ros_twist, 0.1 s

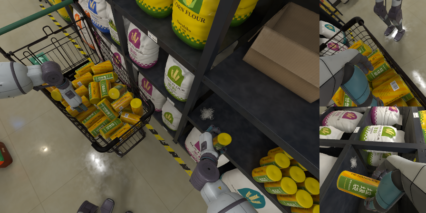R 666 -399 913, 58 -60 -55, 72 69 -1, 50, tips 22 21 153, 29 92 154, 5 92 154. L 556 404 822, 19 39 -90, 28 86 43, 90, tips 21 -3 153, 30 -113 155, 6 -113 154. Base. Camera 349 -226 1675, 42 19 -89, 44 -90 2

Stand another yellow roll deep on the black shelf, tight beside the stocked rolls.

right_twist: {linear: {x: -0.064, y: -0.248, z: -0.136}, angular: {x: -0.18, y: -0.14, z: -0.69}}
right_gripper: {position: 0.035}
right_thumb: {thumb_x: 0.000, thumb_y: 0.000, thumb_z: 0.000}
right_index: {index_x: 0.000, index_y: 0.000, index_z: 0.000}
right_middle: {middle_x: 0.000, middle_y: 0.000, middle_z: 0.000}
left_twist: {linear: {x: 0.000, y: 0.000, z: 0.000}, angular: {x: 0.00, y: 0.00, z: 0.00}}
left_gripper: {position: 0.090}
left_thumb: {thumb_x: 0.000, thumb_y: 0.000, thumb_z: 0.000}
left_index: {index_x: 0.000, index_y: 0.000, index_z: 0.000}
left_middle: {middle_x: 0.000, middle_y: 0.000, middle_z: 0.000}
cmd_vel: {linear: {x: 0.000, y: 0.000}, angular: {z: 0.00}}
